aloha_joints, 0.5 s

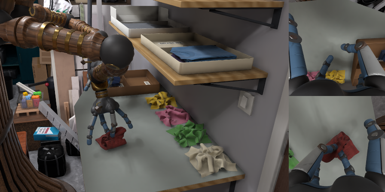R joints 32 87 -127 128 58 -83 -13, 480 -176 864, 16 -31 -94, -43 83 -35, 2, tips 0 -10 179, 116 0 177, 0 12 180, -115 0 177. L joints 68 77 -107 133 69 -87 22, 479 262 944, 0 -1 -100, -71 71 0, 44, tips 0 31 179, 145 0 159, 0 -32 179, -146 0 157. Torso joints 401. Camera 379 -1275 1552, 21 89 -41, 98 -22 3
[1.185, 1.340, -1.863, 2.315, 1.203, -1.515, 0.387, 0.22, 0.000, 0.031, 0.179, 0.145, 0.000, 0.159, 0.000, -0.032, 0.179, -0.146, 0.000, 0.157, 0.558, 1.525, -2.220, 2.228, 1.008, -1.453, -0.224, 0.01, 0.000, -0.010, 0.179, 0.116, 0.000, 0.177, 0.000, 0.012, 0.180, -0.115, 0.000, 0.177, 0.401]

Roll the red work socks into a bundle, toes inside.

[1.186, 1.338, -1.865, 2.314, 1.201, -1.513, 0.386, 0.22, 0.000, 0.031, 0.179, 0.147, 0.000, 0.157, 0.000, -0.032, 0.179, -0.147, 0.000, 0.157, 0.299, 1.454, -2.300, 2.151, 0.978, -1.706, -0.047, 0.00, 0.000, 0.020, 0.158, 0.116, 0.000, 0.177, 0.000, -0.030, 0.145, -0.115, 0.000, 0.177, 0.402]
